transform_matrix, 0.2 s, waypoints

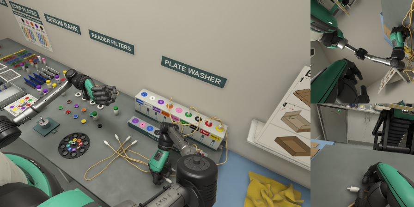R 376 -234 4, -14 -44 -89, -96 29 0, 6, tips 18 32 107, 18 62 108, 7 44 74, -10 40 66, -21 39 60. L 463 61 278, 54 -84 10, 84 54 0, 6, tips 17 -32 106, 18 -62 108, 6 -44 74, -10 -40 66, -21 -39 59. Base. Camera 77 -306 754, 63 32 -70, 51 -86 7
right matrix: -0.253 -0.958 -0.137 0.376 -0.849 0.287 -0.443 -0.234 0.463 0.004 -0.886 0.004; gripper: 0.006; thumb: 0.018 0.032 0.107; index: 0.018 0.062 0.108; middle: 0.007 0.044 0.074; ring: -0.010 0.040 0.066; little: -0.021 0.039 0.060
left matrix: 0.051 0.840 0.540 0.463 -0.083 0.543 -0.836 0.061 -0.995 -0.002 0.098 0.278; gripper: 0.006; thumb: 0.017 -0.032 0.106; index: 0.018 -0.062 0.108; middle: 0.006 -0.044 0.074; ring: -0.010 -0.040 0.066; little: -0.021 -0.039 0.059
base: 0.000 0.000 0.000

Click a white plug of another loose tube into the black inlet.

right matrix: -0.253 -0.958 -0.136 0.375 -0.850 0.287 -0.442 -0.233 0.463 0.004 -0.886 -0.002; thumb: 0.018 0.031 0.107
left thumb: 0.018 -0.032 0.106; index: 0.018 -0.062 0.107; ring: -0.010 -0.039 0.066
